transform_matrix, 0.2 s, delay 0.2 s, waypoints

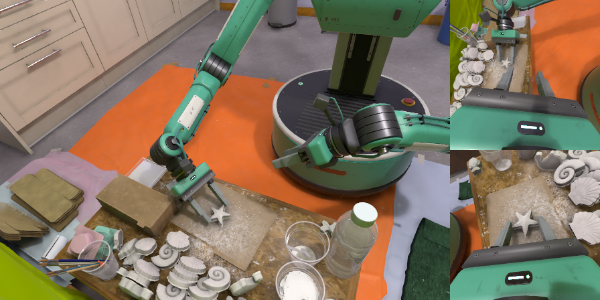R 667 -216 337, 21 74 -64, 96 -27 0, 57. L 547 -76 477, 13 -79 -60, -93 11 -34, 50. Camera 977 51 963, -59 -39 -71, -46 88 -11
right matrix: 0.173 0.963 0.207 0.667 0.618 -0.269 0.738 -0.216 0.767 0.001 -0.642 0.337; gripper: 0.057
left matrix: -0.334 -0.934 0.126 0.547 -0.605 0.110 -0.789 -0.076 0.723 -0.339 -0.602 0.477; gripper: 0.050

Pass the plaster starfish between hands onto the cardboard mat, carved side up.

right matrix: 0.171 0.963 0.208 0.668 0.621 -0.270 0.736 -0.216 0.765 0.003 -0.644 0.334; gripper: 0.047
left matrix: -0.335 -0.934 0.126 0.547 -0.604 0.110 -0.789 -0.077 0.723 -0.341 -0.601 0.477
